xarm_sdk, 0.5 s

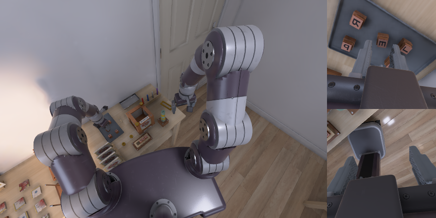R 346 -226 300, 0 0 -100, 0 -100 0, 94. L 486 270 54, 0 0 -100, 69 73 0, 34. Base. Camera 9 -19 902, 51 -15 -85, -28 -96 0
right.set_servo_cartesian([346.4, -226.0, 300.2, -180.0, 0.1, 0.0])
right.set_gripper_position(850)
left.set_servo_cartesian([485.8, 270.4, 54.5, 179.9, -0.2, 136.5])
left.set_gripper_position(310)
base.move(0.0, 0.0, 0.0)

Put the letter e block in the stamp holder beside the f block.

right.set_servo_cartesian([346.7, -225.9, 300.2, -180.0, 0.1, 0.0])
left.set_servo_cartesian([487.1, 270.3, 34.9, 180.0, -0.2, 137.0])
left.set_gripper_position(255)
